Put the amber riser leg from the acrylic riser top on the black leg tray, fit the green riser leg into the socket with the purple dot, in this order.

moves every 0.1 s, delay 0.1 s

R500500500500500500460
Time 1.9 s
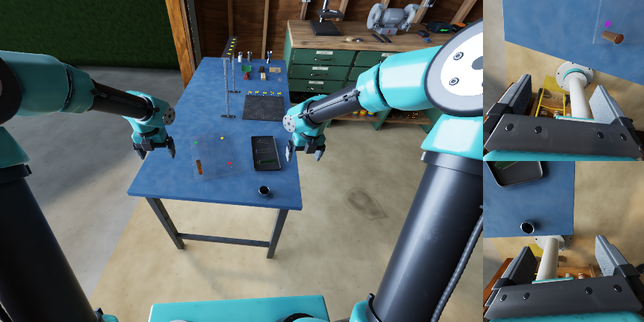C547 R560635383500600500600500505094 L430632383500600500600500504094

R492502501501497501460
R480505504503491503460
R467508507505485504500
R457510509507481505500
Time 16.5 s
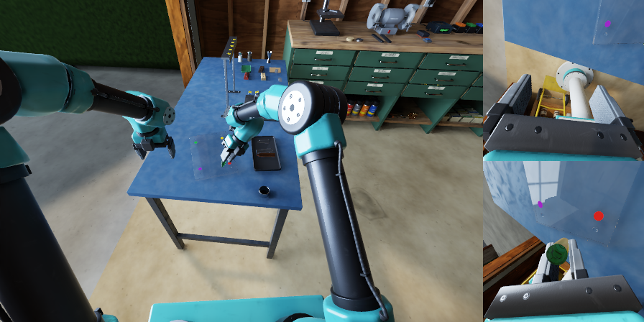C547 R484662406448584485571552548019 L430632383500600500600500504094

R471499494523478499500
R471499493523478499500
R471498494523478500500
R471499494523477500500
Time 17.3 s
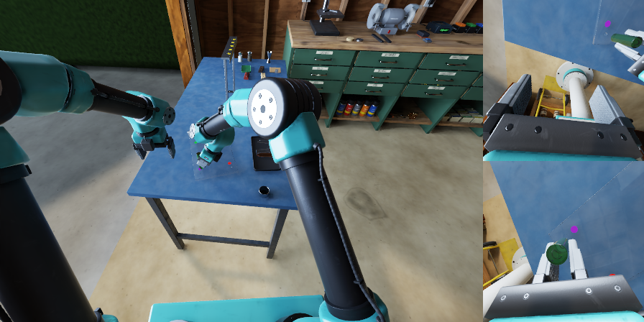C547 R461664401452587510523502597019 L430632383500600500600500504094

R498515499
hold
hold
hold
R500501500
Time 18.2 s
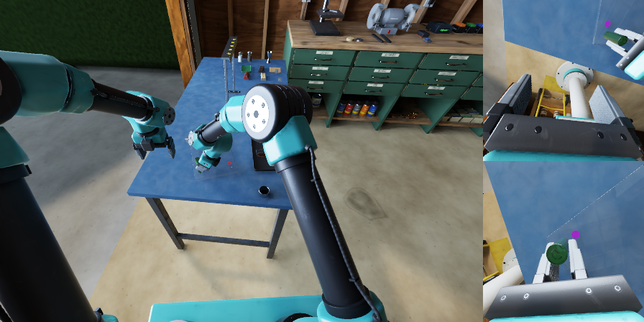C547 R460669401452587510521500598019 L430632383500600500600500504094

R500504500
R500504500
R500504500
R500505500
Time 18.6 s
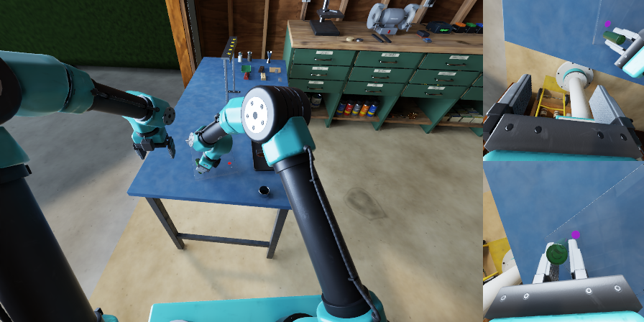C547 R460671401452587510521500598019 L430632383500600500600500504094

R500506500
R500505500
R500505500
R500505500
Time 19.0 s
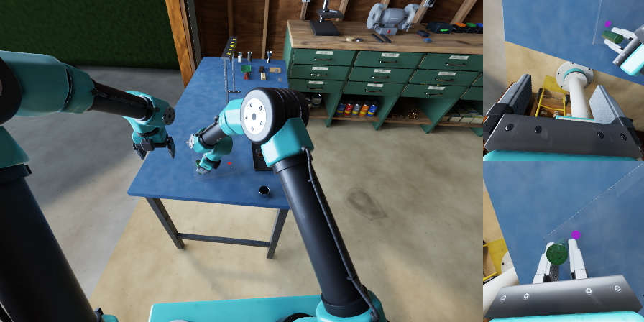C547 R460673401451587510521500598019 L430632383500600500600500504094

R500507500500500500500
R500509500
R500500500
hold
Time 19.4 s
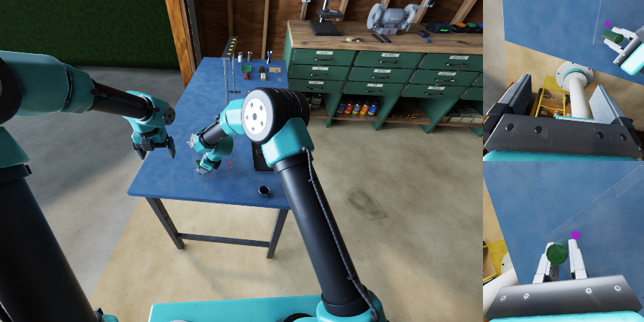C547 R460673401451586511521500598019 L430632383500600500600500504094

hold
hold
hold
hold
R500500500500500500515
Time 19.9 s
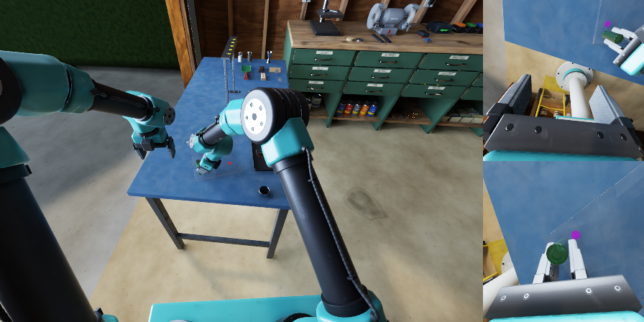C547 R460673401451587511521500598019 L430632383500600500600500504094

hold
hold
hold
R502499499500500500516
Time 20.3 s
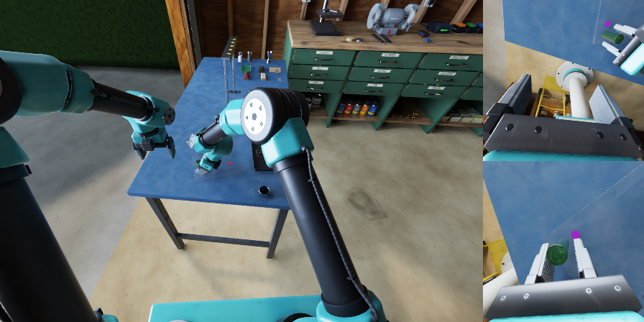C547 R460673401451587510522500598034 L430632383500600500600500504094

R509495498
R518490496
R524483495
R526477494
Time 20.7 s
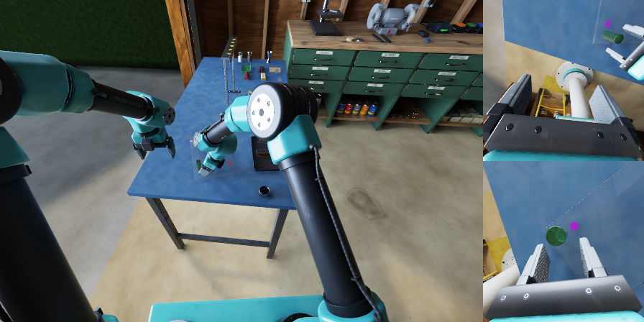C547 R467669399451587511522500598050 L430632383500600500600500504094

R526471495
R524469495
R518475496
R512482497
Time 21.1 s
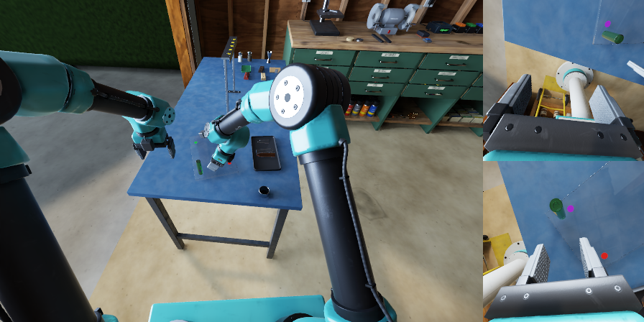C547 R477657397451587511522500598050 L430632383500600500600500504094

R506492499
R502497500
hold
hold
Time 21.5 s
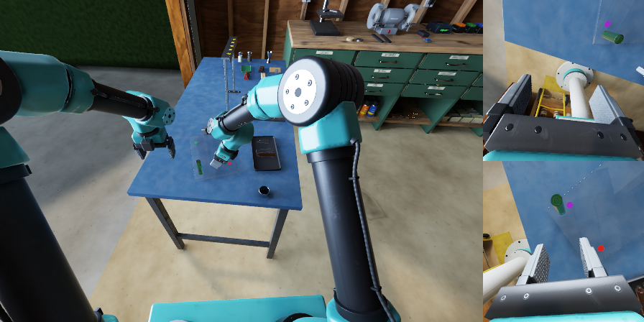C547 R479654397451587511522500598050 L430632383500600500600500504094

hold
hold
hold
hold
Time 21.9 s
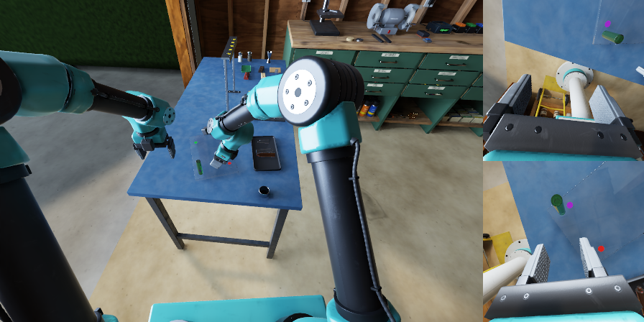C547 R479654397451587510522500598050 L430632383500600500600500504094

hold
hold
hold
hold
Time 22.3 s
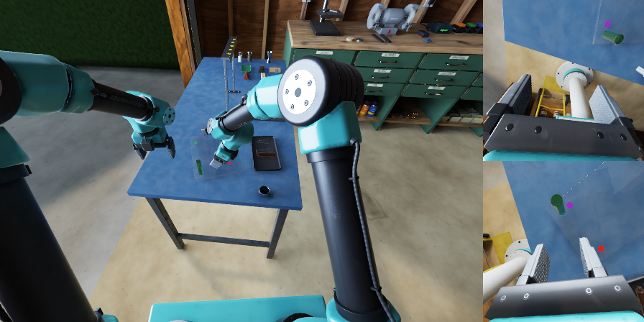C547 R479654397451587510522500598050 L430632383500600500600500504094

done
